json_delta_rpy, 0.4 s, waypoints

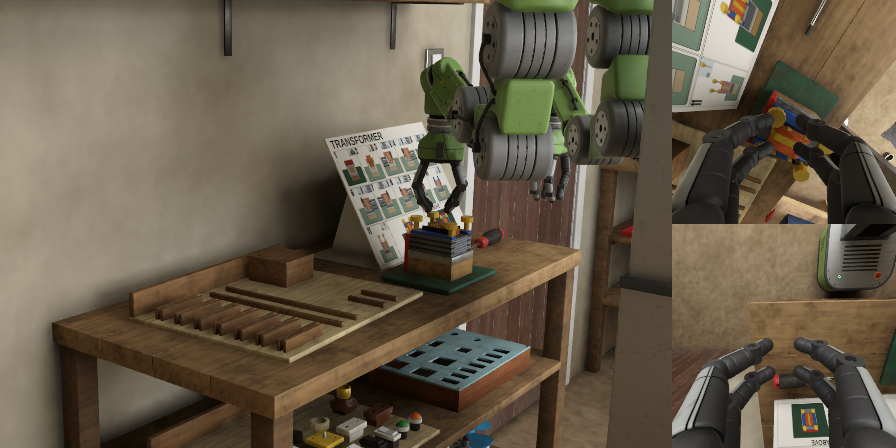R 332 -504 135, 0 0 -100, 0 100 0, 22, tips 18 -19 147, 18 19 147, -18 19 147, -18 -19 146. L 432 -182 147, -1 1 -100, -88 -47 0, 23, tips 19 20 146, 18 -19 146, -18 -20 147, -18 19 147. Base. Camera -513 1476 536, 57 -79 -22, -81 -59 2

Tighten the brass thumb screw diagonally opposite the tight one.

{"right": {"position": {"x": -0.1, "y": -0.1, "z": -0.1}, "thumb": {"thumb_x": 0.0, "thumb_y": -0.8, "thumb_z": -0.4}, "index": {"index_x": 0.0, "index_y": 0.4, "index_z": 0.1}, "middle": {"middle_x": 0.0, "middle_y": 0.2, "middle_z": -0.3}, "ring": {"ring_x": 0.0, "ring_y": -0.2, "ring_z": 0.6}}, "left": {"position": {"x": 0.0, "y": 0.6, "z": -5.2}, "rotation": {"roll": -0.3, "pitch": -0.1, "yaw": 33.0}, "thumb": {"thumb_x": 0.0, "thumb_y": 0.1, "thumb_z": 0.0}, "index": {"index_x": 0.0, "index_y": -0.6, "index_z": 0.0}, "middle": {"middle_x": 0.0, "middle_y": -0.2, "middle_z": -0.7}, "ring": {"ring_x": 0.0, "ring_y": 0.5, "ring_z": -0.4}}, "base": {"forward": 0.0, "left": -0.2, "turn_left": 0.0}}
